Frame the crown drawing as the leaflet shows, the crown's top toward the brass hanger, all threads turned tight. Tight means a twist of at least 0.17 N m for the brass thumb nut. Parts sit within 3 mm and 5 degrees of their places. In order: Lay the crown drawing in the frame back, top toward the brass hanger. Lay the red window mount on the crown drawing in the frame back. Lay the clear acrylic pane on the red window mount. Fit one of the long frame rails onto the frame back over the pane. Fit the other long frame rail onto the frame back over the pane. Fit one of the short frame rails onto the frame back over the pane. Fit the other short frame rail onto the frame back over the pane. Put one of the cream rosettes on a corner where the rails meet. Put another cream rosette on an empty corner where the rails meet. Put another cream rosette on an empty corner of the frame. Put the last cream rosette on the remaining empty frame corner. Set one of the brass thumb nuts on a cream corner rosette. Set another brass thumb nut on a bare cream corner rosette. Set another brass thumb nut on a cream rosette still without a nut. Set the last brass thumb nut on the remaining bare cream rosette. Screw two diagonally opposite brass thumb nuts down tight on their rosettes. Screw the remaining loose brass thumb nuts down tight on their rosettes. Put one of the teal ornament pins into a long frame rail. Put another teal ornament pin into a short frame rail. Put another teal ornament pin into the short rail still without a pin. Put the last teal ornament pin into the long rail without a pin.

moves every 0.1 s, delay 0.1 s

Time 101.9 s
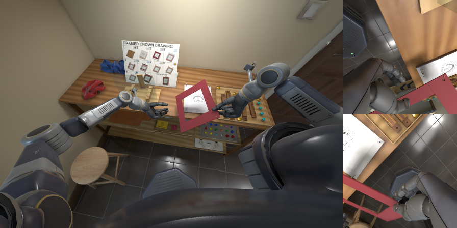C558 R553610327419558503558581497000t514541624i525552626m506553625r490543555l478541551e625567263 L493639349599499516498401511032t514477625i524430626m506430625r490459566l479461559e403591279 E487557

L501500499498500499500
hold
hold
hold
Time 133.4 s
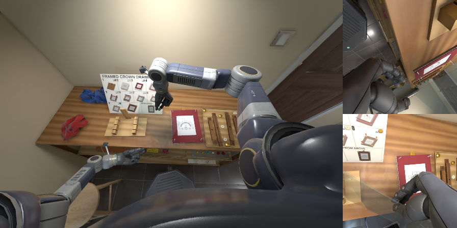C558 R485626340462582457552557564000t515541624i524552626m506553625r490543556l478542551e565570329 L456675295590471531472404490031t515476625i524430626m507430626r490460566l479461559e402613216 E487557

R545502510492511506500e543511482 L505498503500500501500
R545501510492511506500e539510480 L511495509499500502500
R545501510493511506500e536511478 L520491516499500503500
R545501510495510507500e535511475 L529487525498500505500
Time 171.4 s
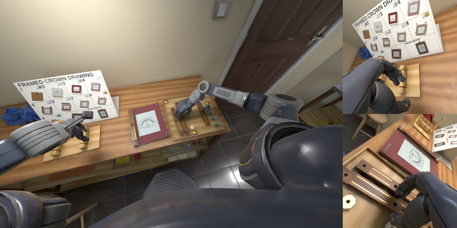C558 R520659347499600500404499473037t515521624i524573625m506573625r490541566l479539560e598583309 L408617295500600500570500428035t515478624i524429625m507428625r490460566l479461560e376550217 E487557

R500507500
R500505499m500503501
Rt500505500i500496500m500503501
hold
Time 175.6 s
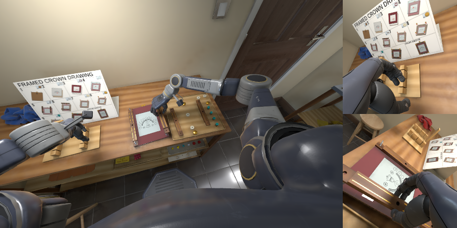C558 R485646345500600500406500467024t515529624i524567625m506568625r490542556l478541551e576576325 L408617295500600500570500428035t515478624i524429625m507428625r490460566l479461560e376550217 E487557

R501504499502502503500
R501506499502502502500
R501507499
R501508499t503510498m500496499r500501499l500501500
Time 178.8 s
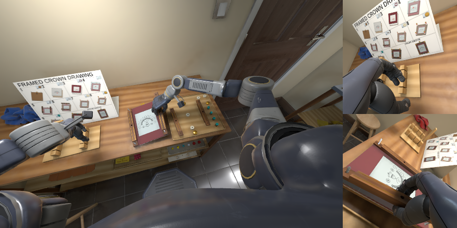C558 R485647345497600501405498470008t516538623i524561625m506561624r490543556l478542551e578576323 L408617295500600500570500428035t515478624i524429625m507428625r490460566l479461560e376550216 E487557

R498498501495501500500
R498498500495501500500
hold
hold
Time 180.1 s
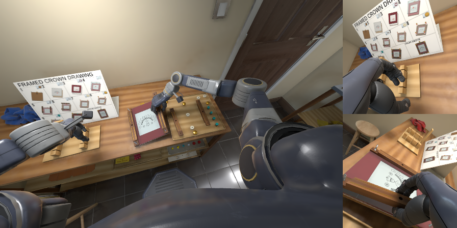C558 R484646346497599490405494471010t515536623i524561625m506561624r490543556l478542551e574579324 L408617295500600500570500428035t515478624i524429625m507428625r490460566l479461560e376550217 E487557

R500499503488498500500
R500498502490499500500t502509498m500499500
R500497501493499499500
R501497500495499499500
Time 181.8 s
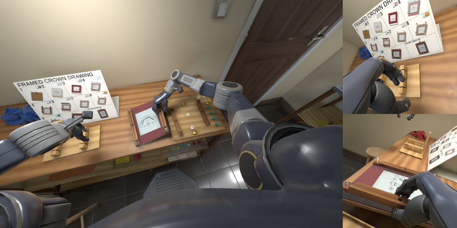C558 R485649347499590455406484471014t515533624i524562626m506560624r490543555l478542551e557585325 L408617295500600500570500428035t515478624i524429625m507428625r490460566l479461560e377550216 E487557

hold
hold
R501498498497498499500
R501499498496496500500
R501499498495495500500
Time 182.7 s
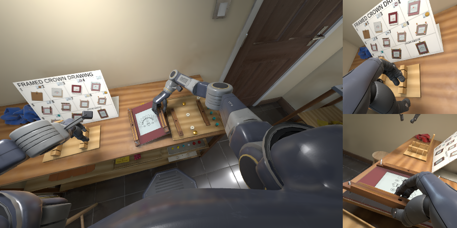C558 R485650346501587450408482466014t515532625i524563626m506560624r490543555l478542550e548585325 L408617295500600500570500428035t515478624i524429625m507428625r490460566l479461560e377550216 E487557

R502498497498499499500
hold
hold
R502491497500500500500t502508498i499493498
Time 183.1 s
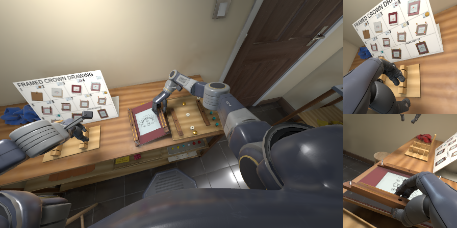C558 R485650346502586450408482465014t515532625i524563626m506560624r490543555l478542550e546585325 L408617295500600500570500428035t515478624i524429625m507428625r490460566l479461560e377550216 E487557

R502483497t501503499i500498499
R503482497t500499500i500501500m500501500
R502486498t500499500i500502500m500503500
R501492499t501500500i500502500m500504500
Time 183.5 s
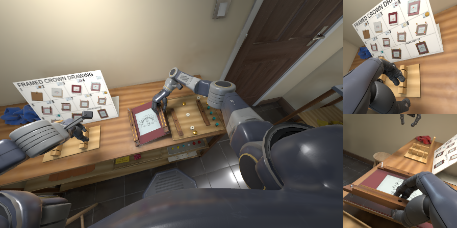C558 R485646346502587451408482465020t514528625i524566626m506561624r490543555l478542551e551584326 L408617295500600500570500428035t515478624i524429625m507428625r490460566l479461560e377550216 E487557

Rt503503499i500504500m500503500
R500499499499500500500t501494499i500508500m500508501r500499502l501498503
Rr500498506l500499504
Rt500495500i500504500r500499504l501497505
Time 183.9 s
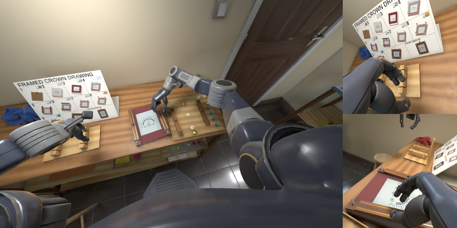C558 R485644346502586450408481465027t515526625i524569626m506566624r490543556l478542551e551583326 L408617295500600500570500428035t515478624i524429625m507428625r490460566l479461560e377550217 E487557

Rt500498500m500503500r500499507l500499505
R502495499l500500503
R502489499r500499505l500500503
R503486499501501500500r500500502e510491503
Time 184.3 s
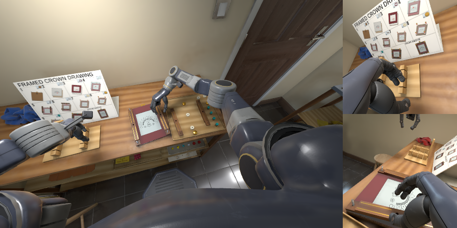C558 R485643346502586449408481465037t515521625i524573626m506573625r490541563l478540557e551583326 L408617295500600500570500428035t515478624i524429625m507428625r490460566l479461560e377550216 E487557

R505489498502502500500r500500501
R511492497504505500500l501500501
R518495495507509500500
R523496493509512499500
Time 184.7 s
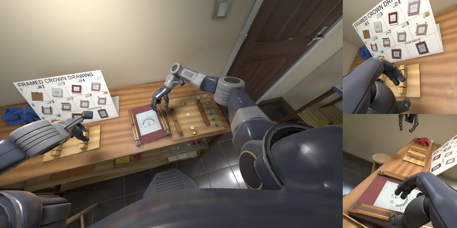C558 R487639346500588452407482468037t515521625i524573626m506573625r490540566l478539559e560580327 L408617295500600500570500428035t515478624i524429625m507428625r490460566l479461560e377550216 E487557

R525495492510513499500
R526495492510513499500e551493481
R526495492510514498500e547490479
R525495492510514498500e542489478
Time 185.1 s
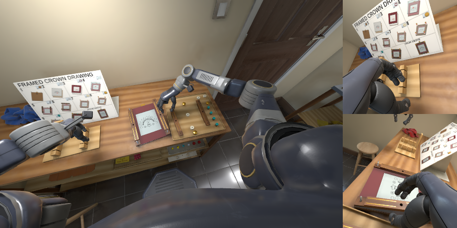C558 R497637344494594466402488484037t515521625i524573626m506573625r490540566l479539559e583578321 L408617295500600500570500428035t515478624i524429625m507428625r490460566l479461560e376550216 E487557

R524495491510513497500
R525496491510513496500
R525496492509514496500
R523496493509513496500
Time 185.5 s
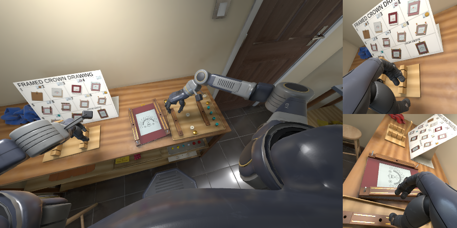C558 R508635342493598483400493503037t515521625i524573626m506573625r490540566l479539559e601573311 L408617295500600500570500428035t515478624i524429625m507428625r490460566l479461560e376550217 E487557

R521496493508512495500e519475484
R518497494506510495500e513474489
R515497495505508496500
R511498496504506497500
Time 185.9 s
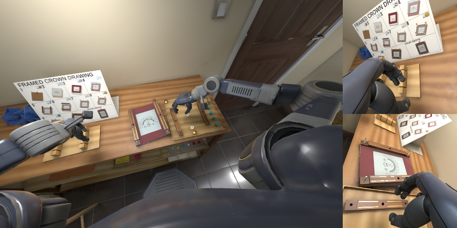C558 R516634340497600494402498519037t515521625i524573626m506573625r490540566l479539559e610563303 L408617295500600500570500428035t515478624i524429625m507428625r490460566l479461560e376550217 E487557

R507498497502504498500
R504499498501502499500
hold
hold
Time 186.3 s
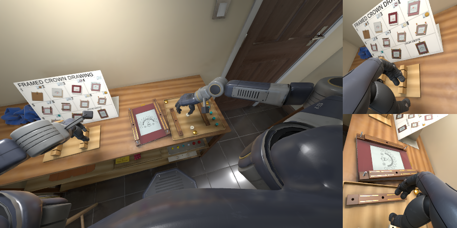C558 R520634339500600499404500527037t515521625i524573626m506573625r490540566l479539559e612558301 L408617296500600500570500428035t515478624i524429625m507428625r490460566l479461560e376550217 E487557

hold
hold
hold
R499499500
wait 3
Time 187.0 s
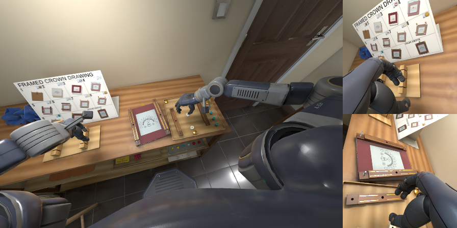C558 R520634339500600500404500527037t515521625i524573626m506573625r490540566l479539559e612558301 L408617296500600500570500428035t515478624i524429625m507428625r490460566l479461560e376550217 E487557

R496501499501497500500m500501500
R490503499502493500500
R483505499502489500500
R478507499502487500500e483510519
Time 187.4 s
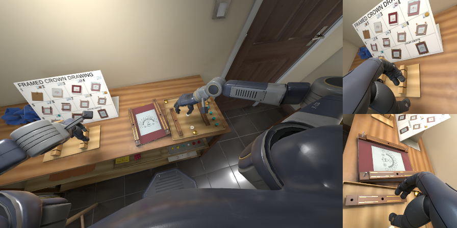C558 R518634339500600501403500523038t515521625i524573626m506574625r490540566l479539559e610560303 L408617296500600500570500428035t515478624i524429625m507428625r490460566l479461560e376550217 E487557

R474507500503485500500
R473508500503484500500
R473508499503483500500
R474508499503483500500
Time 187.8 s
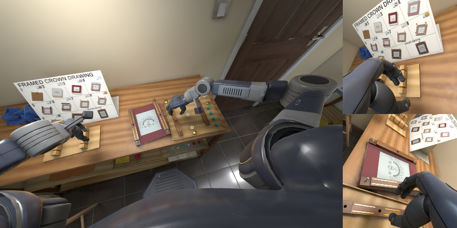C558 R507638339500600504400500501038t515521625i524573626m506574625r490540566l479539559e602565311 L408617295500600500570500428035t515478624i524429625m507428625r490460566l479461560e376550217 E487557

R474507500503484501500e475513517
R474507500503484501500e475511516
R476507499503485501500
R480506499503487501500
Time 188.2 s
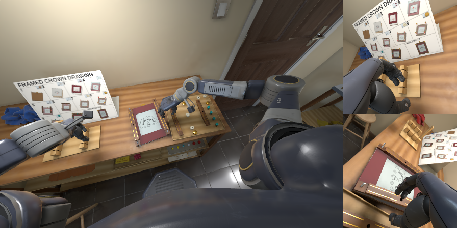C558 R496641340498600508403500476038t515521625i524573626m506574625r490540566l479539559e591571318 L408617295500600500570500428035t515478624i524429625m507428625r490460566l479461560e376550217 E487557

R485505499502490501500
R489504500501493501500
R493505500501496501500
R497505499501498500500
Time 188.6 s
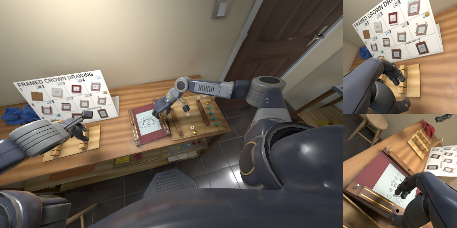C558 R488644340495599511408500461038t515521625i524573626m506574625r490540566l479539559e584575321 L408616295500600500570500428035t515478624i524429625m507428625r490460566l479461560e376550217 E487557

R500503499
hold
hold
hold
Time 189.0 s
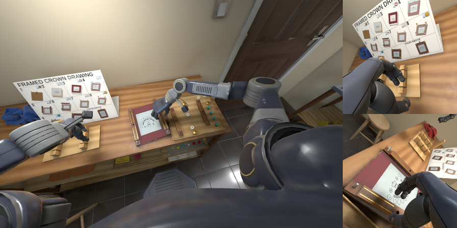C558 R487645340495599511409500459038t515521625i524573626m506574625r490540566l479539559e583576322 L408616295500600500570500428035t515478624i524429625m507428625r490460566l479461560e376550217 E487557

hold
R501507500500500501500
R501515500e498509498
R501518500e497509498
R500516499e496508499
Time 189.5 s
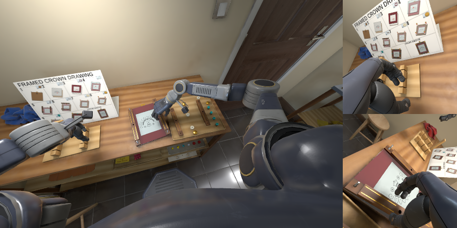C558 R487649340494599511409499459038t515521625i524573626m506574625r490540566l479539559e582578321 L408616295500600500570500428035t515478624i524429625m507428625r490460566l479461560e376550217 E487557

R500513499
R501510499
R501505499
hold
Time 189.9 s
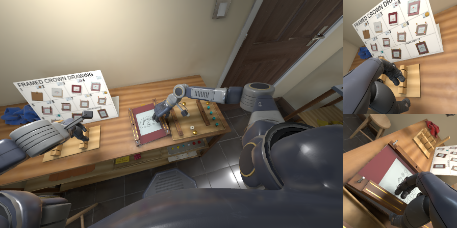C558 R487655340494599511409499459038t515521625i524573626m506574625r490540566l479539559e581582321 L408617295500600500570500428035t515478624i524429625m507428625r490460566l479461560e376550217 E487557

hold
Rt500506500i500493499m500495500
hold
Ri500493500
Rt500505500i500495500m500495500
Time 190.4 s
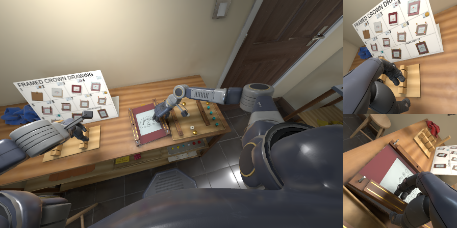C558 R487655340494599511409499459030t515524625i524568625m506570625r490540566l479539559e581582320 L408617295500600500570500428035t515478624i524429625m507428625r490460566l479461560e376550217 E487557

Rt500500499i499500500m500495500
hold
Rt500503500i499498500m501500500
Rt501511498i500494499m500498499r500500499l500500499
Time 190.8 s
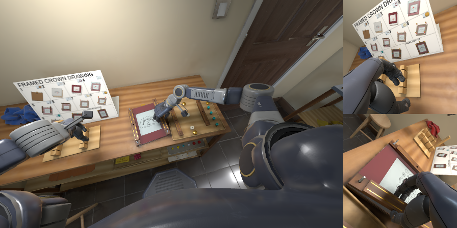C558 R487655340494599511409499459026t515525624i523567625m506566625r490540566l479539559e581582320 L408617295500600500570500428035t515478624i524429625m507428625r490460566l479461560e376550217 E487557

Rt501518496i500491498m500495498r500500497l500500497
Rt502521494i499489497m499492497
Rr500500497
Rm499491497r500500497l501501498
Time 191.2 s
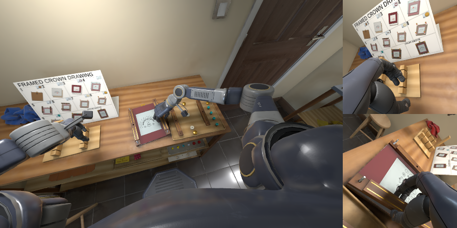C558 R487655340494599511409499459023t515528624i524566626m506566625r490540563l479539557e581582320 L408617295500600500570500428035t515478624i524429625m507428625r490460566l479461560e376550217 E487557

Ri498489497l501501498
Rr500500497l501501498
Rr500500497l500500498
R501498500499500501500
R501495500498501501500r500501497l500500498
R501492500497502500500
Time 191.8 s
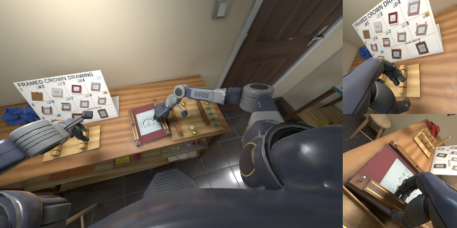C558 R487655340494599511409499459023t515528624i523566626m506566625r490540559l479540554e581582320 L408617295500600500570500428035t515478624i524429625m507428625r490460566l479461560e376550217 E487557

R502491501496502500500
R502493501497502499500r499501499l500501499
R501495500498502499500
R501497499
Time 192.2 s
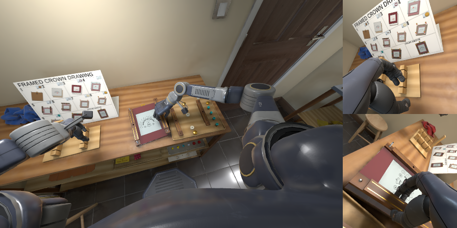C558 R488652340494600506408497462023t515528624i523566626m506566625r490541557l479541552e581581321 L408617295500600500570500428035t515478624i524429625m507428625r490460566l479461560e376550217 E487557

Rr500502499l500501499
hold
hold
R501501499499499500500
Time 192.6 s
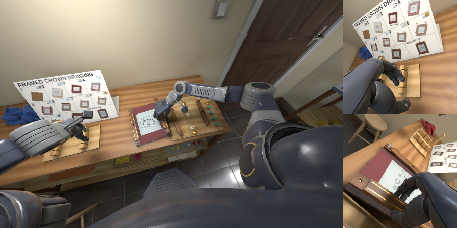C558 R488652340495600505407497463023t515528624i523566626m506566625r490543556l478542551e581581321 L408617295500600500570500428035t515478624i524429625m507428625r490460566l479461560e376550217 E487557

R501502499
R500503500498499499500
R500502500
R500501499
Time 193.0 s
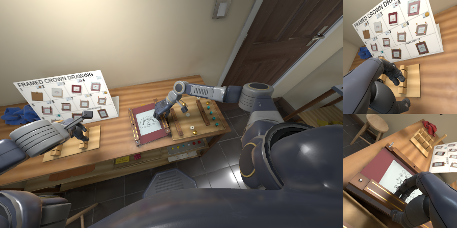C558 R488653340496600503408497461023t515528624i523566626m506566625r490543556l478542551e580582321 L408617295500600500570500428035t515478624i524429625m507428625r490460566l479461560e376550217 E487557

hold
hold
hold
R501503500499500500500
R502508500
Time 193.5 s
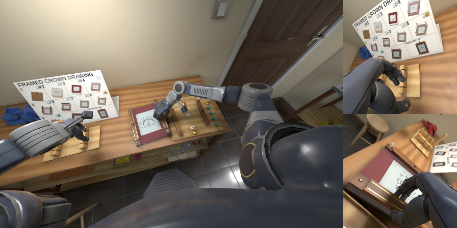C558 R488653340496600502408497461023t515528624i523566626m506566625r490543556l478542551e580582321 L408617295500600500570500428035t515478624i524429625m507428625r490460566l479461560e376550217 E487557

R502510499
R501509499e497503500
R501507499
R501505500500500500500
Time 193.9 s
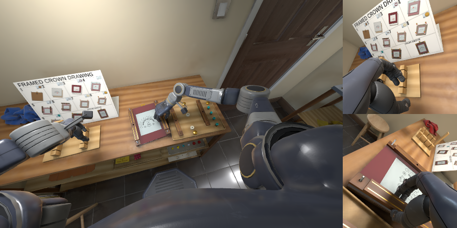C558 R488657340496600501408497461023t515528624i523566626m506566625r490543556l478542551e579584321 L408617295500600500570500428035t515478624i524429625m507428625r490460566l479461560e376550217 E487557

hold
hold
R501500499
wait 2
Rt501518494i499488496
